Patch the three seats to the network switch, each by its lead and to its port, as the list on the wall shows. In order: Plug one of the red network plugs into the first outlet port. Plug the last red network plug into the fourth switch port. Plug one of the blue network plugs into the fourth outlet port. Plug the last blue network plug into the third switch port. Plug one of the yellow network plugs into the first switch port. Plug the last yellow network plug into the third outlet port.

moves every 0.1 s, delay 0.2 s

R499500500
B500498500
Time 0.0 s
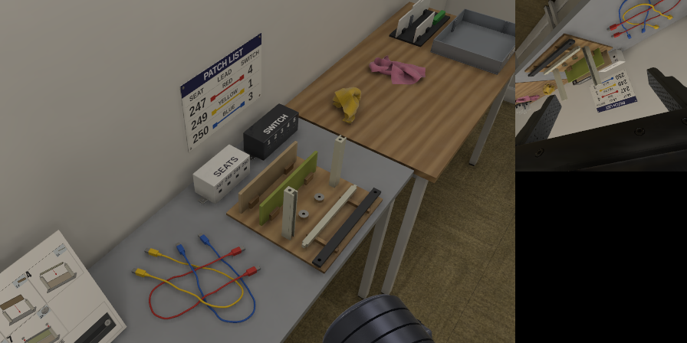C545 R549720374459553575410491457110e531619308

B500493500
B500486500
B501479500
B501472500
B501466500
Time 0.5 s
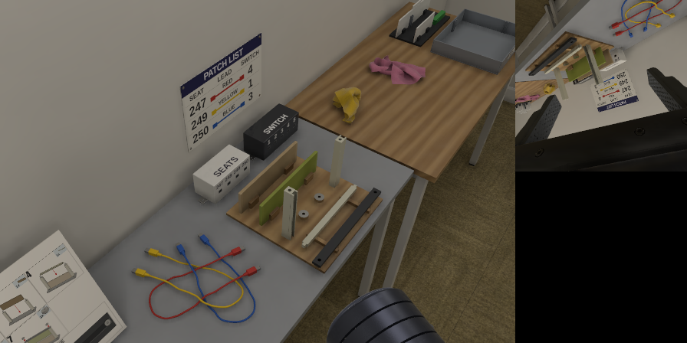C545 R551720377459553575410491457110e533619311

B500460500
B501454499
B501448499
B501443500
B501440500
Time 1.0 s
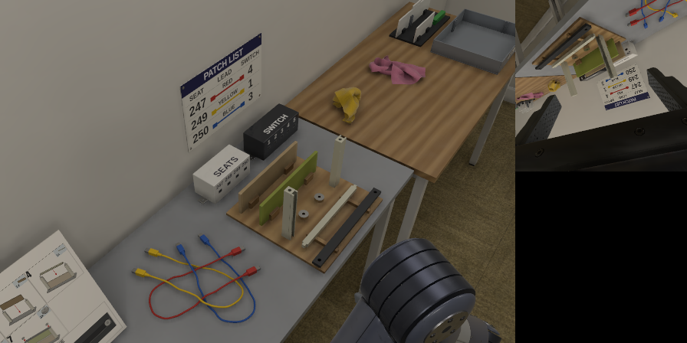C545 R563720395460553575410491458110e544619327

B501437500
B502433499
B502430499
R500500501 B502429500
B501428500
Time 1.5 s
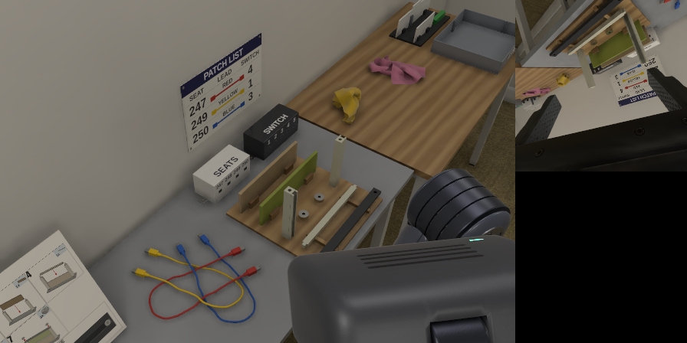C545 R583720423460553575410491458110e562619354

B501427500
B501427499
B502429499
B502431500
B502432500
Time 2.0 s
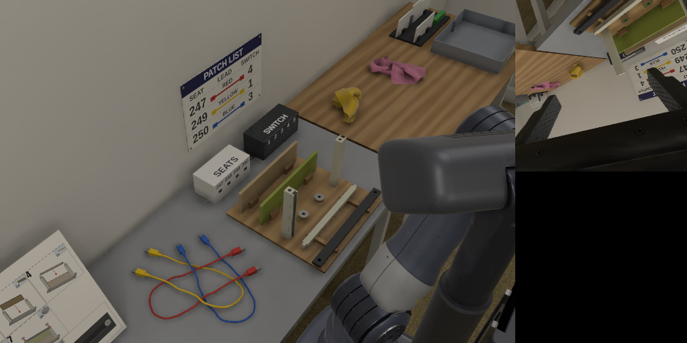C545 R605720456460553575410491458110e584619387

B501435500
B501439499
B501442500
B501447500
B501453500
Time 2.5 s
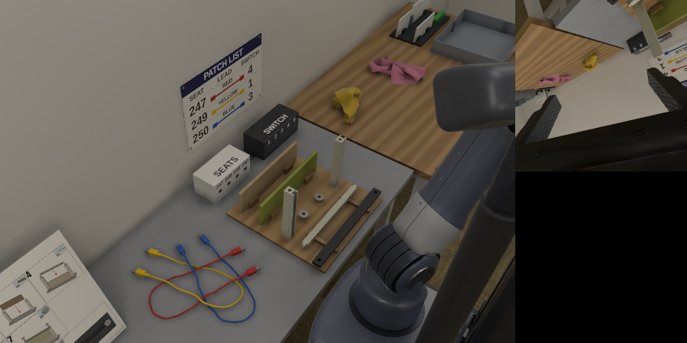C545 R625720485460553575410491458110e605619416

B501459499
B501464500
B500471500
B500478500
B500484500
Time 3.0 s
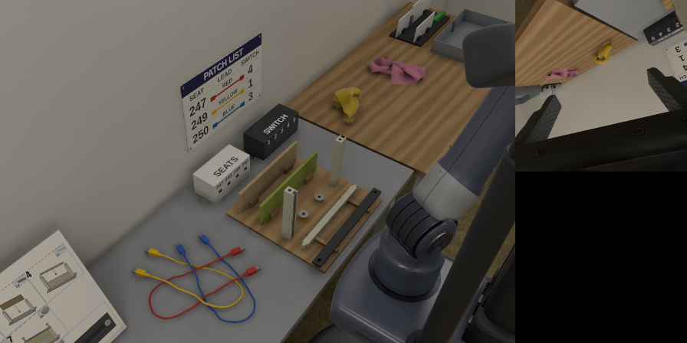C545 R638720504460553575410491458110e619619437

B501492500
hold
hold
hold
hold
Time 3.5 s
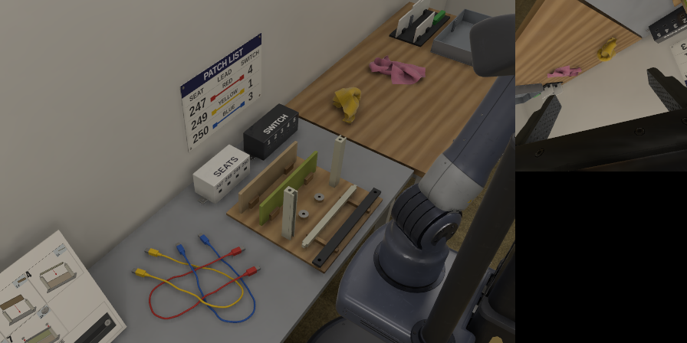C545 R641720509460553575410491458110e623619443

R495493501501498497500
R488486501502495492494
R477486501503490485500
R467490502504485480493
R462495503506483477500
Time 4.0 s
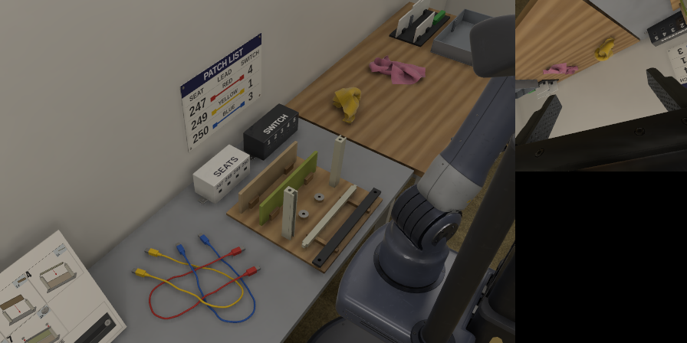C545 R639717509460554574411496455109e619617441

R461498503506481476496
R461499503506480475500
R462499503506480476497
R461499503505479477500
R462499503505478478497
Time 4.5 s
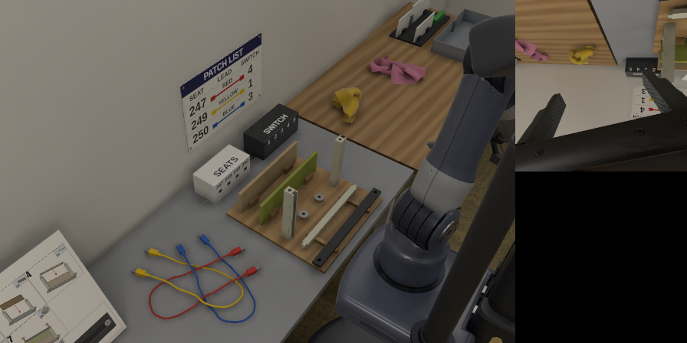C545 R618714510462564567442540429095e601612436

R461500502505477478500
R462501502505478479497
R461501502505477479500
R461502503504476479497
R462503503504475480500
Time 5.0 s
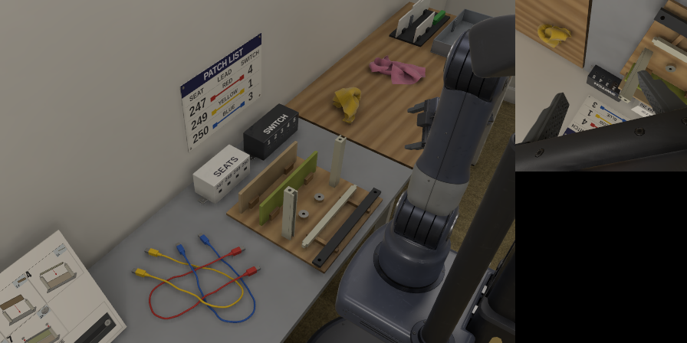C545 R597714511465573559495561421089e589610427

R462503503504474481497
R462504502504475482500
R462505502504474482497
R463506502503473483500
R463506503503473484496
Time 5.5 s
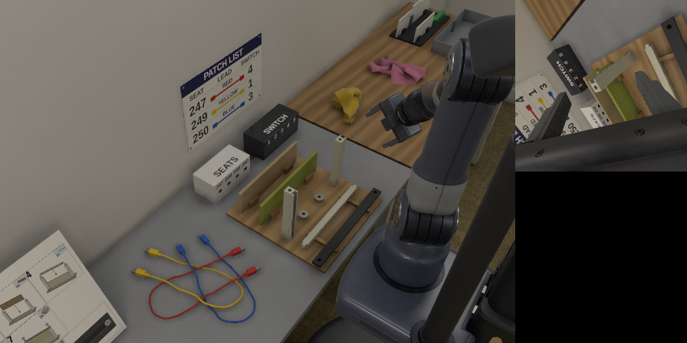C545 R576716512468581549553558438080e588610422

R463507503503473484500
R462508502503472485497
R463509502503472486500
R464509502502472486497
R463509503502471487500
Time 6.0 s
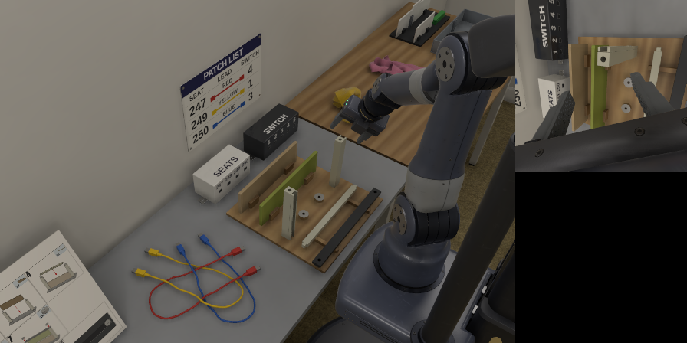C545 R558720513471587539588540475073e587610430

R463510503502470488497
R464510502502471489500
R464510502502471489497
R463511502501469489500
R463514502501469491497
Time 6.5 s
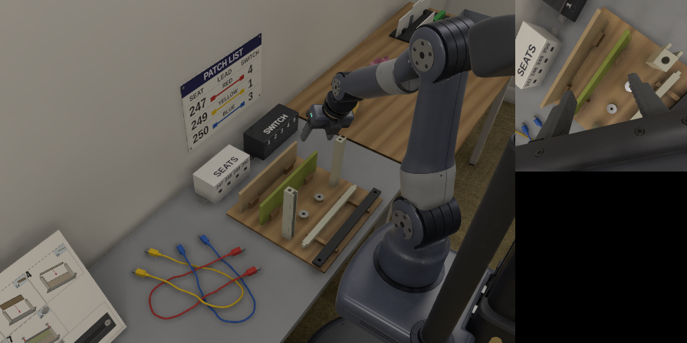C545 R536726514475593528593515533064e580612443

R465523502501471492500
R468533502500473493500
R477541502500481495500
R488543501500490498500
R496535500500496500500
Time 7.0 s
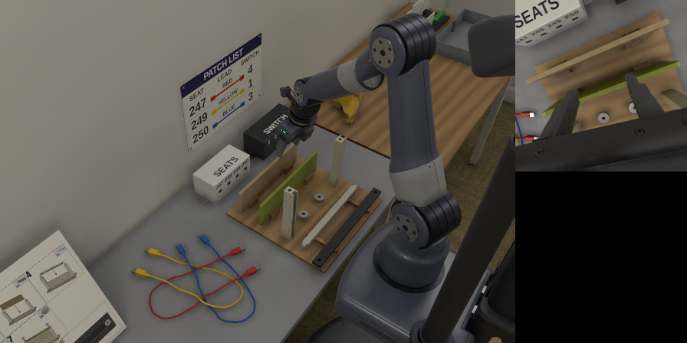C545 R517739515479596517565501576061e566619457

R500522500
R501510500
hold
hold
hold
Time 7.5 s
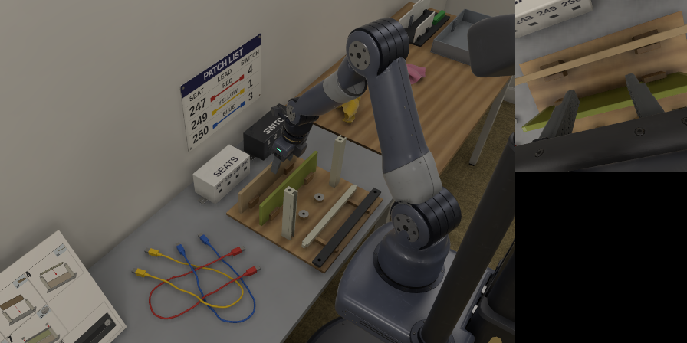C545 R515752515479597515560500580061e557626467

hold
hold
R501499499
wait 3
R500505499497500495500
R499512499493500490500
R499522499489500485500
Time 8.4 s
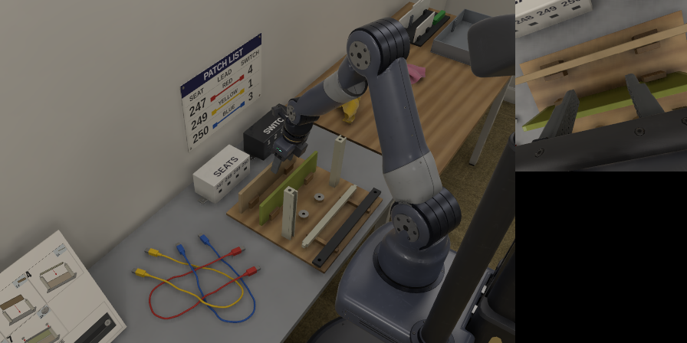C545 R515752515480597515560500580061e557626467

R500530499487500483500
R500538499490500488500
R502540498496500495500
R507533494499500498500
R511524491
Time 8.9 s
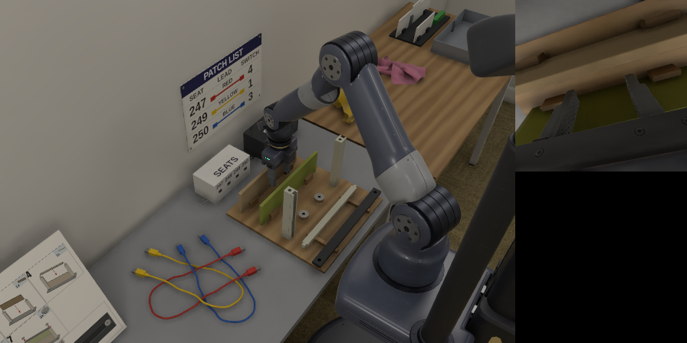C545 R515768515504600497560500580061e546639477

R513511490
R514503490
R514499490
R515499488
R514499489
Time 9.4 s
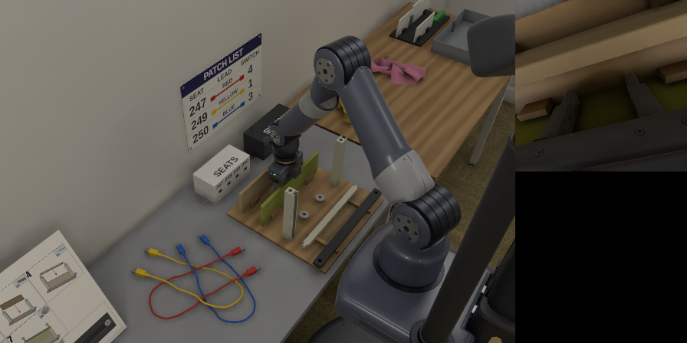C545 R520777511504600497560499580061e544644481

R512500491
R507500494
R503499497
hold
hold
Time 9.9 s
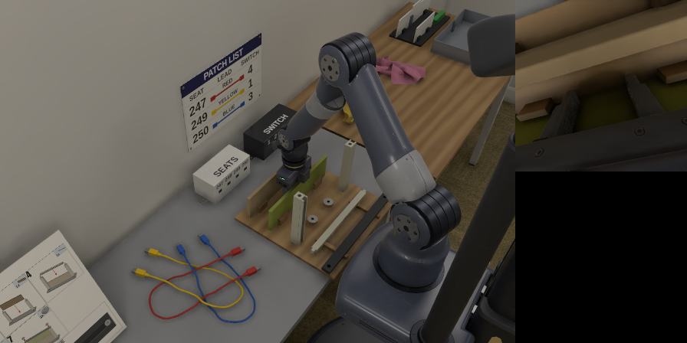C545 R525777507504600497560500580061e546641480

R498491502
R494481505500500500496
R493467505
R496456502500500500495
R498448500500501500500
R495449500500503500497
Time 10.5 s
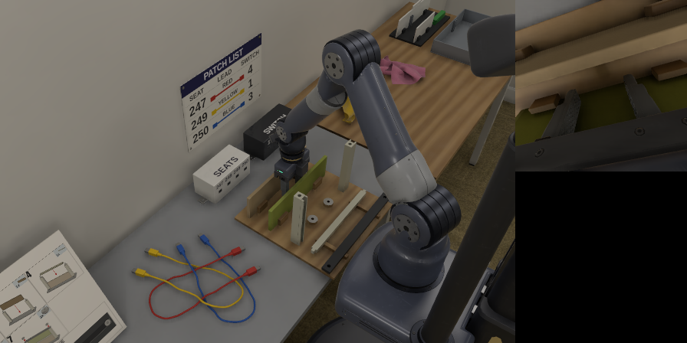C545 R523769508504600497560499580057e548637476

R480459499501511499500
R464475498502519497500
R453491498503525497500
R450503498504528497495
R449508497505530497500
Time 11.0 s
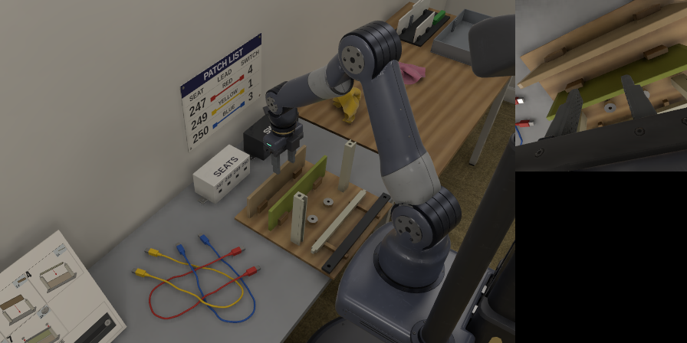C545 R514746508506600499572497569051e552627465

R449508495505530498500
R454507492506530499500
R459507487506531499495
R466507481506531499500
R475507476507530499500
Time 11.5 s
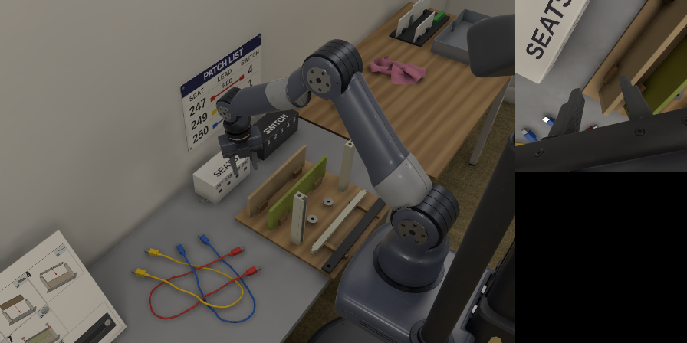C545 R487750505511599503597488521046e535638465

R484507469508530499500
R491507463507531499495
R500506457507531500500
R507506453508530500500
R512506449508529501500
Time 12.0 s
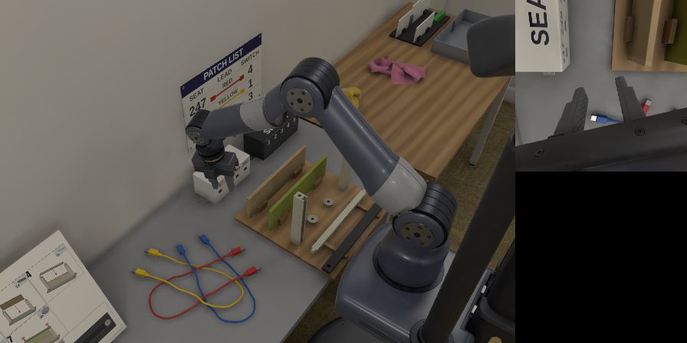C545 R475754490517598508592487464036e525643457

R513507450508528501496
R513512455507526500500
R511517461506522500500
R508519475504514500500
R504516489502507501500
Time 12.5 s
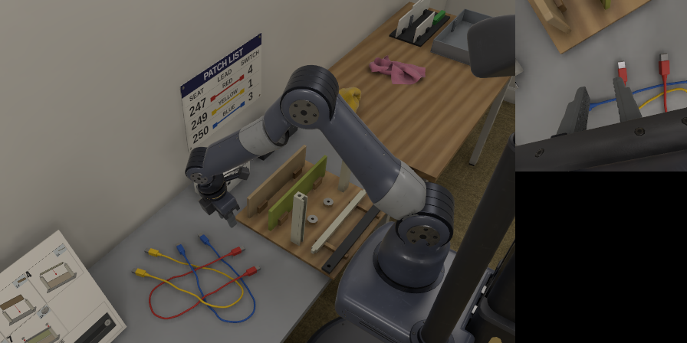C545 R480758464521597512561497421032e524639443

R502509498
hold
hold
hold
hold
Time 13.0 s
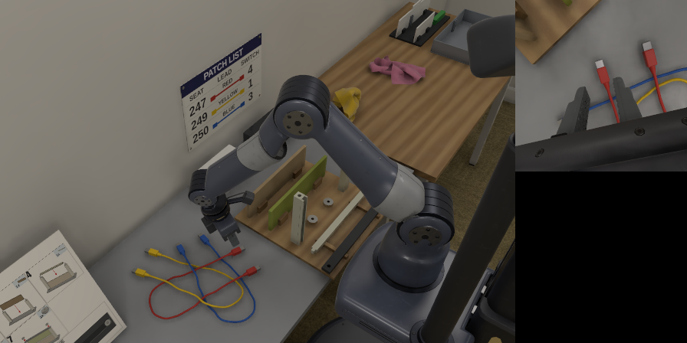C545 R482765458522597513550500413032e521641440

R501510500499499501500
R502521500498499503500
R503529501498499504500
R504531501498499504500
R503526501
R503518501
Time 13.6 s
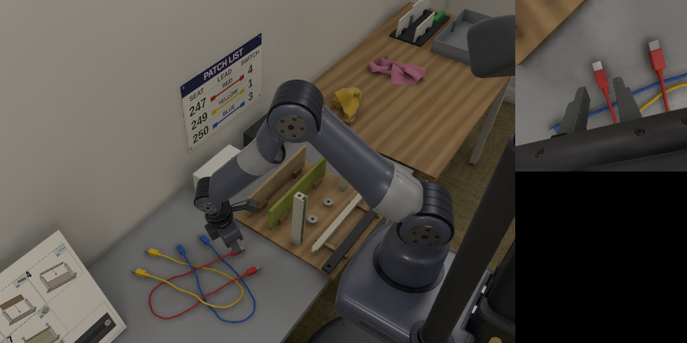C545 R483775458519598511551500414032e518645442

R502509501
hold
hold
R501499500500500500468
hold
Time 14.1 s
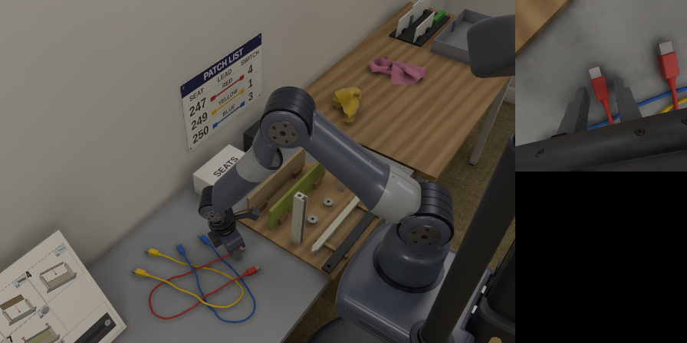C545 R484782458517598510551500414032e515650443

hold
hold
hold
hold
hold
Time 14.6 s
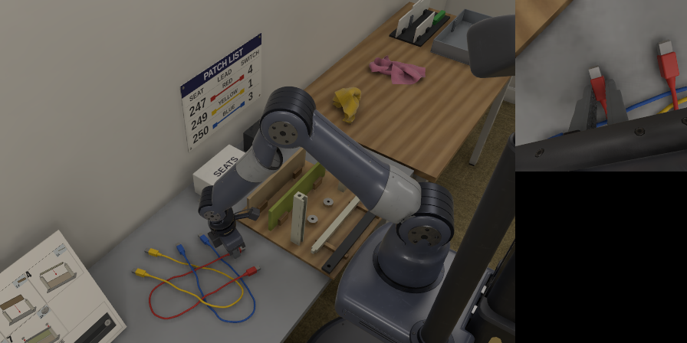C545 R484782458517598510551500414014e515650443

hold
R498490499
R495480497
R491467494
R489458493
R487452492499499500500
R487450494499496500500
R489450503498488501500
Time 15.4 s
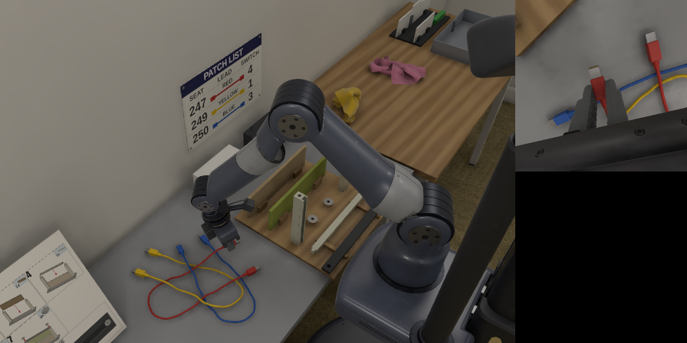C545 R480769456517598510551500414014e519643440

R493453512497480502500
R497462520497474503500
R500471524498470503500
R502477525498469502500
R502480525499469502500
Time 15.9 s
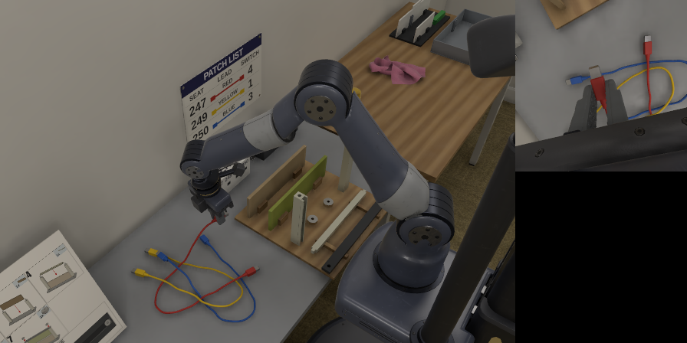C545 R474744459512599511573499432014e531631439

R502482527499469502500
R503484526500470502500
R503486526501470502500
R504489526501469502500
R504494527502469502500
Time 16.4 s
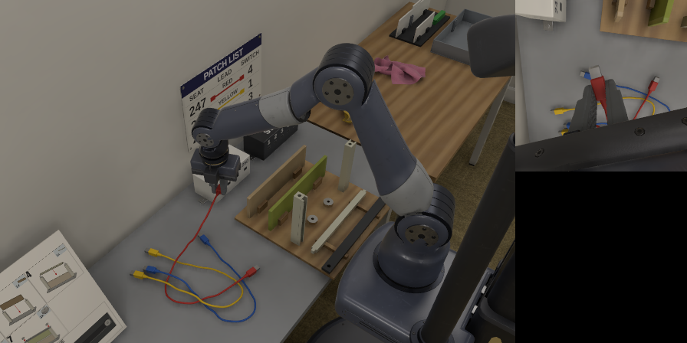C545 R474734473501599512598501482014e539626443

R504498528503469502500
R505503529504469502500
R506508529504469501500
R506514528504469501500
R506521528505470501500
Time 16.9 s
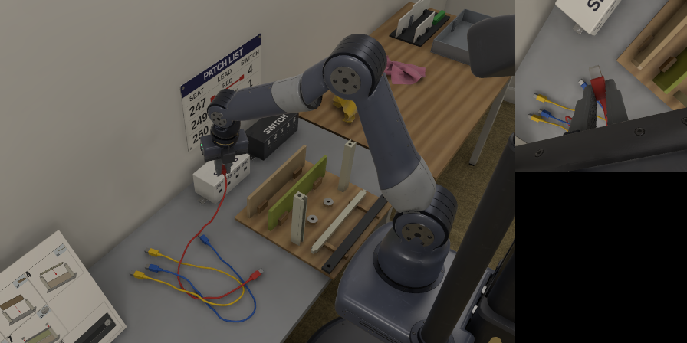C545 R476732488490599514592504539014e544625448

R505530524505475501500
R504535517504481501500
R503531509503489501500
R501520504
R501510501
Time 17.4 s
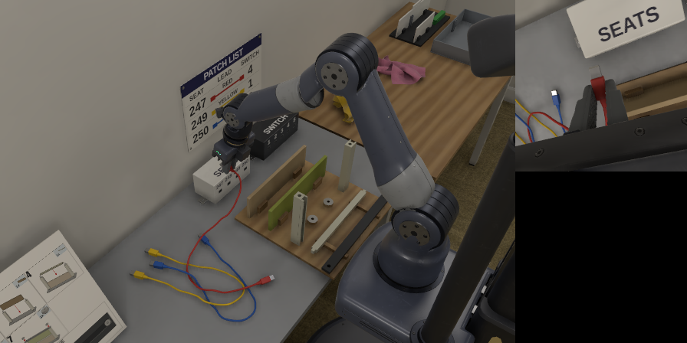C545 R478745501481597514563501578014e541630458

R501502500500500500500
hold
hold
hold
hold
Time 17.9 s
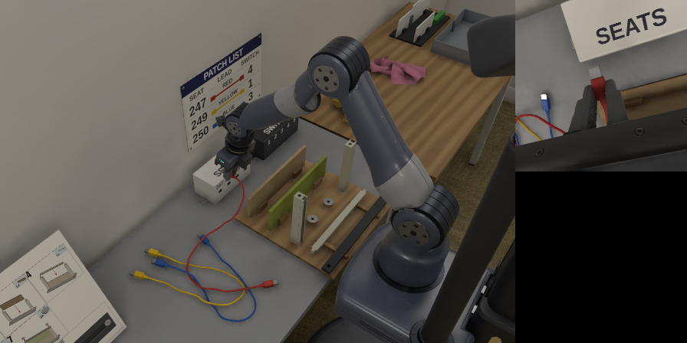C545 R478751502480597515560500580014e539633460

hold
hold
hold
hold
hold
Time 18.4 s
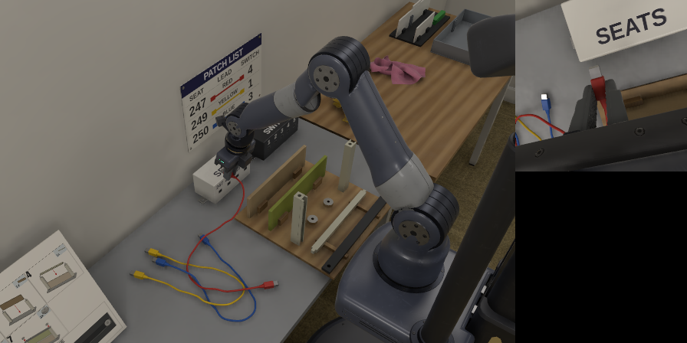C545 R478751502480597515560500580014e539633460

R501506499
R501514499
R501521499499499499500
R501524499
R500525500
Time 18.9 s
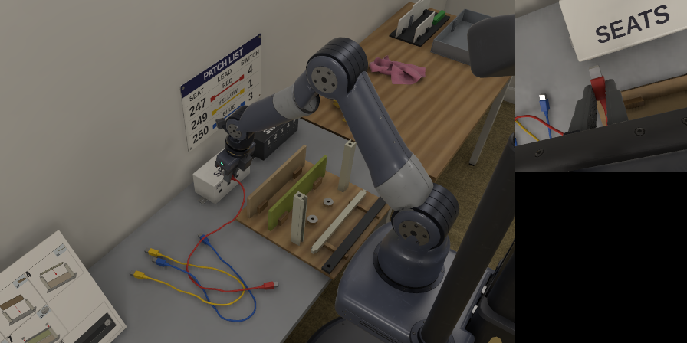C545 R478754502480597515560500580014e537634461

R500524500
R501520499
R501514499500500499500
R501507500
R501501500500500500500
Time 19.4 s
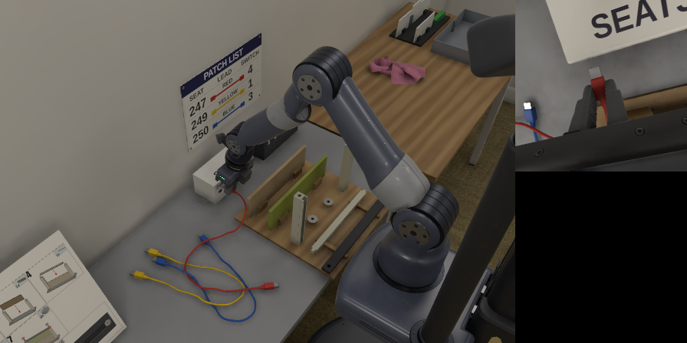C545 R478767502481597514559500580014e532641465

hold
hold
R500507500
R500513501
R498512502
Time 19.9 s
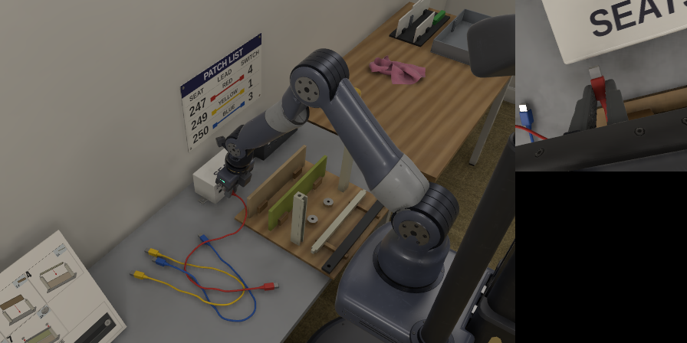C545 R478769502482597514559499580014e531643465

R497506504
R496502504
R496500504
R495499504
R495499504
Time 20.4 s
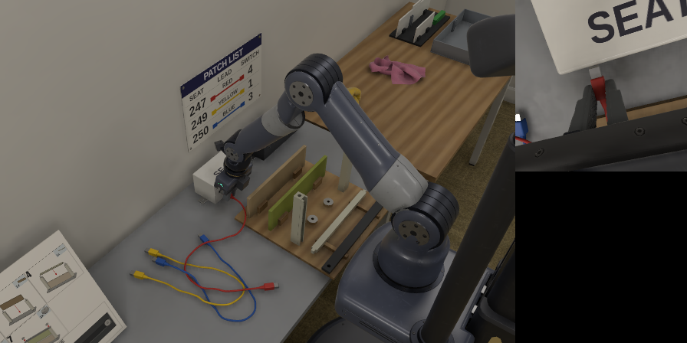C545 R477773503482597514559499580014e528647467

R494499506501501500500
R492499507
R490499508501500501500
R489499510
R490499509
